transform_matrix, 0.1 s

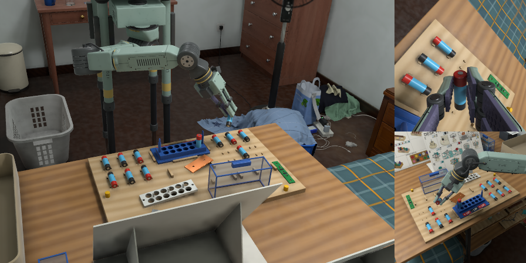R 707 189 163, 15 57 -81, 69 52 50, 17. Base. Camera 1818 -359 833, -79 31 -53, 34 94 4
matrix: -0.706 0.692 0.154 0.707 0.635 0.520 0.571 0.189 0.315 0.501 -0.806 0.163; gripper: 0.017
base: 0.000 0.000 0.000

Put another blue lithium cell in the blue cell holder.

matrix: -0.548 0.812 0.200 0.697 0.674 0.288 0.681 0.160 0.495 0.508 -0.705 0.168; gripper: 0.012
